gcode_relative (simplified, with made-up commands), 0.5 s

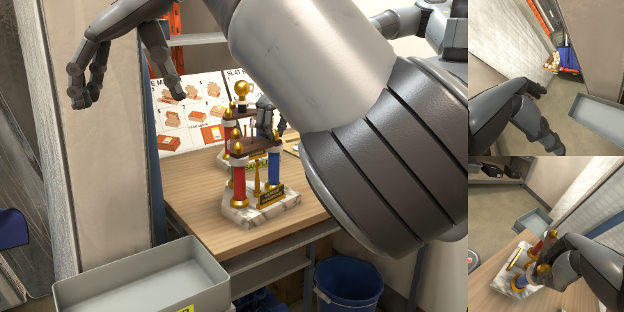R 473 -26 197, 1 -1 -100, 9 100 -1, 17, tips 16 31 124, 25 65 124, 6 63 124, -14 42 57. L 291 440 408, 0 -1 -100, -64 -77 1, 96, tips 17 13 122, 29 -106 123, 6 -107 125, -18 -107 121. Base. Camera -162 645 509, 71 -59 -38, -65 -76 -3

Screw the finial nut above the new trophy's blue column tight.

T1 G91 G1 X-0.8 Y0.7 Z-0.3 A0.0 B-0.1 C-37.7 S2.3
